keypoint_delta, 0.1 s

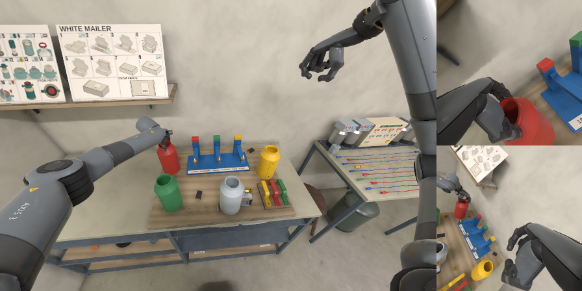R 298 152 480, 1 100 0, -49 1 87, 7, tips 17 30 107, 25 63 109, 6 44 75, -13 40 66. L -296 552 638, 0 100 0, 10 0 -99, 60, tips 16 -10 124, 27 -84 125, 6 -88 125, -16 -80 121. Base. Head -5 41. Camera 794, 0 66 75, 100 0 0

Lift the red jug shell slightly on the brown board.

R500500499497499504502499496t501499500i500501500m500500500r500500500 L500506500499500514502499486t507444479i497535491m500521496r501508499 B500500500 E500500
